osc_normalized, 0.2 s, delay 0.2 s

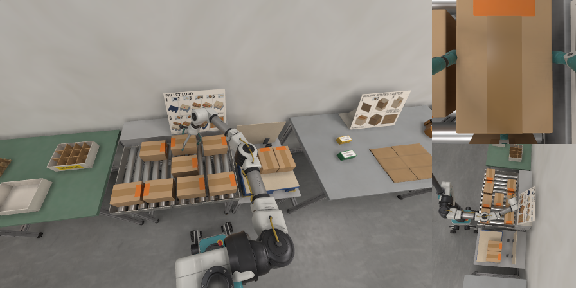R 734 53 116, 3 37 -93, 82 -55 -19, 130, tips 0 -71 199, 61 37 200, -62 36 200. Base. Head -12 57. Camera 84 -19 1065, 53 -11 -84, -21 -98 0

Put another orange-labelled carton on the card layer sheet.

[-0.122, -0.235, 0.102, 0.003, -0.005, -0.233, -0.31, 0.000, 0.000, 0.000, 0.000, 0.000, 0.000, 0.000, 0.000, 0.000, 0.000, 0.000, 0.000, 0.000, 0.000]
